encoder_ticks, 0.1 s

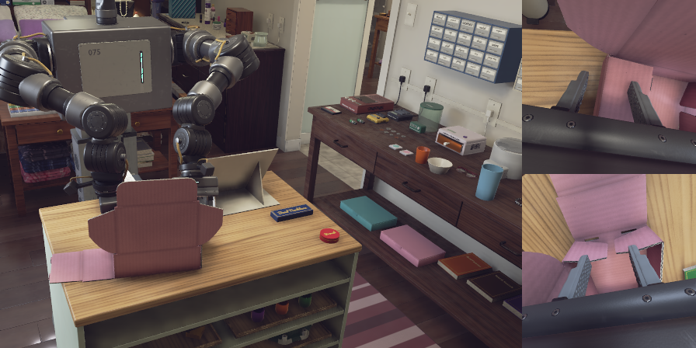R joints 98 11 -114 62 -71 17 65, 644 -185 76, 3 6 -100, -98 21 -1, 53. L joints 101 2 -121 73 -45 -7 -28, 701 -4 94, 50 -15 -85, -23 -97 3, 56. Torso joints 747. Base. Camera 1722 -447 771, -77 47 -43, 49 87 7
3164,2170,748,2756,1242,2247,2791,53,3192,2073,667,2878,1539,1967,1728,56,747,0,0,2048

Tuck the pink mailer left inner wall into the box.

3152,2167,742,2749,1248,2244,2786,54,3179,2072,666,2863,1560,1973,1711,56,747,0,0,2048
